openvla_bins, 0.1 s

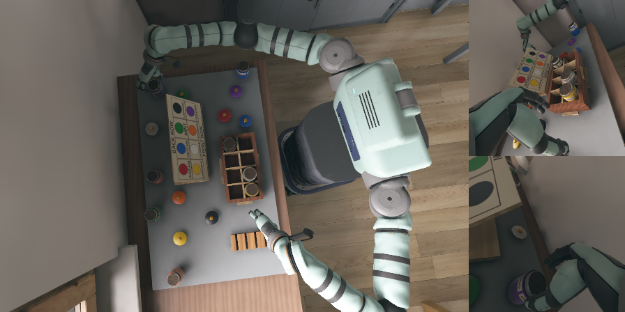R -300 -268 1049, 0 14 99, -76 64 -9, 60, tips 13 3 105, 18 75 106, 3 76 106. L 95 211 920, 0 14 99, 72 69 -10, 59, tips 12 -3 104, 18 -75 105, 3 -75 105. Base. Camera 1105, 0 -14 -99

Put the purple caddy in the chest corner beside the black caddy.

128 129 128 128 128 128 190 128 128 128 128 128 128 128 128 128 128 128 128 128 128 128 190 128 128 128 128 128 128 128 128 128 128 128 128
